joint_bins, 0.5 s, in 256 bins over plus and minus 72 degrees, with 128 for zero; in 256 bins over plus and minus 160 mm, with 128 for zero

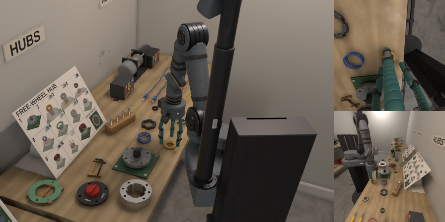R joints -65 46 20 144 -5 18 1, 342 215 41, 0 0 -100, 24 -97 0, 66. Torso joints 778. Base. Camera -899 435 1013, 83 -13 -55, -11 -99 7

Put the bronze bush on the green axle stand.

116 146 141 123 130 120 123 86 128 128 128 128
